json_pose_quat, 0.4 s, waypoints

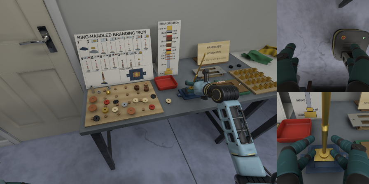R 571 -404 847, 85 -3 -53, -3 -100 0, 33, tips 19 -24 131, 19 25 131, -19 24 131, -19 -24 131. L 251 369 789, 0 0 -100, 0 -100 0, 112, tips 19 66 131, 19 -66 131, -19 -66 131, -19 66 131. Base. Head -12 45. Camera 131 -17 1302, 69 -15 -71, -21 -98 0
{"right": {"position": [0.571, -0.404, 0.847], "rotation": [0.007, 0.875, -0.013, 0.483], "gripper": 0.033, "thumb": [0.019, -0.024, 0.131], "index": [0.019, 0.025, 0.131], "middle": [-0.019, 0.024, 0.131], "ring": [-0.019, -0.024, 0.131]}, "left": {"position": [0.251, 0.369, 0.789], "rotation": [0.001, 1.000, 0.000, -0.001], "gripper": 0.112, "thumb": [0.019, 0.066, 0.131], "index": [0.019, -0.066, 0.131], "middle": [-0.019, -0.066, 0.131], "ring": [-0.019, 0.066, 0.131]}, "base": [0.000, 0.000, 0.000], "head": [-0.208, 0.784]}

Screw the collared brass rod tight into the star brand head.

{"right": {"position": [0.571, -0.405, 0.846], "rotation": [-0.004, 0.875, 0.005, 0.484], "gripper": 0.034, "thumb": [0.019, -0.025, 0.131], "middle": [-0.019, 0.025, 0.131]}, "left": {"position": [0.251, 0.370, 0.789], "rotation": [0.001, 1.000, 0.000, 0.000]}, "base": [0.000, 0.000, -0.001]}
